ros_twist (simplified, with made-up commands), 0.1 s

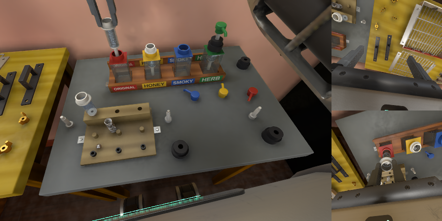R 530 51 1022, 0 0 -100, -6 -100 0, 26. L 412 372 1106, 0 0 -100, 0 100 0, 110. Base. Head -11 56. Camera 110 -14 1210, 55 -11 -83, -20 -98 0

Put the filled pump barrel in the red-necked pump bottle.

right_twist: {linear: {x: 0.001, y: -0.001, z: -0.053}, angular: {x: 0.00, y: 0.00, z: 0.00}}
right_gripper: {position: 0.021}
left_twist: {linear: {x: 0.000, y: 0.000, z: 0.000}, angular: {x: 0.00, y: 0.00, z: 0.00}}
left_gripper: {position: 0.110}
cmd_vel: {linear: {x: 0.000, y: 0.000}, angular: {z: 0.00}}
head: {pan: 0.00, tilt: 0.00}
